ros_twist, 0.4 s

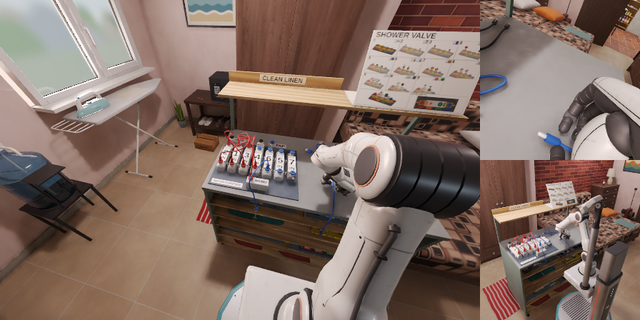R 633 -172 878, 25 0 -97, 4 -100 1, 10, tips 24 44 154, 25 90 157, 9 61 106, -14 57 94, -30 56 84. Base. Head 14 43. Camera 22 175 1541, 71 17 -69, 23 -97 0

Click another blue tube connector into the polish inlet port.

twist: {linear: {x: 0.012, y: -0.014, z: -0.031}, angular: {x: 0.00, y: 0.00, z: 0.00}}
gripper: {position: 0.010}
thumb: {thumb_x: 0.000, thumb_y: 0.000, thumb_z: 0.000}
index: {index_x: 0.000, index_y: 0.000, index_z: 0.000}
middle: {middle_x: 0.000, middle_y: 0.000, middle_z: 0.000}
ring: {ring_x: 0.000, ring_y: 0.000, ring_z: 0.000}
little: {little_x: 0.000, little_y: 0.000, little_z: 0.000}
cmd_vel: {linear: {x: 0.000, y: 0.000}, angular: {z: 0.000}}
head: {pan: 0.00, tilt: 0.00}
